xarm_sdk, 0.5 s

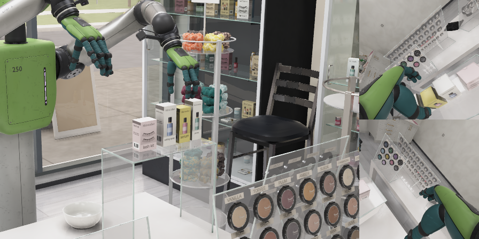R 600 -173 569, 0 0 -100, 99 16 0, 96, tips 15 -12 123, 21 106 124, 4 106 125, -13 107 122, -28 104 102. L 634 164 461, 1 0 -100, -98 19 -1, 71, tips 15 -4 124, 24 -90 125, 6 -90 125, -10 -40 66, -21 -39 60. Camera 1708 -1203 822, -60 76 -25, 78 62 2
right.set_servo_cartesian([599.8, -172.7, 569.1, -180.0, -0.1, 99.4])
right.set_gripper_position(850)
right.move_thumb(14.9, -12.0, 123.1)
right.move_index(21.1, 105.6, 124.2)
right.move_middle(3.9, 106.3, 125.3)
right.move_ring(-12.6, 106.7, 121.6)
right.move_little(-28.1, 104.3, 102.2)
left.set_servo_cartesian([633.7, 164.3, 461.0, -179.7, 0.2, -100.9])
left.set_gripper_position(630)
left.move_thumb(15.1, -3.6, 124.2)
left.move_index(23.5, -89.6, 125.3)
left.move_middle(5.9, -90.1, 125.1)
left.move_ring(-10.1, -39.8, 65.8)
left.move_little(-21.4, -39.0, 59.8)

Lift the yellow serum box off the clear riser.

right.set_servo_cartesian([599.7, -172.7, 569.1, -180.0, -0.1, 99.4])
left.set_servo_cartesian([633.2, 161.3, 419.3, -179.6, 0.2, -100.8])
left.set_gripper_position(461)
left.move_thumb(15.2, -14.1, 124.2)
left.move_index(23.5, -79.9, 125.3)
left.move_middle(5.8, -80.3, 125.1)
left.move_ring(-10.1, -39.9, 65.8)
left.move_little(-21.1, -39.3, 59.7)
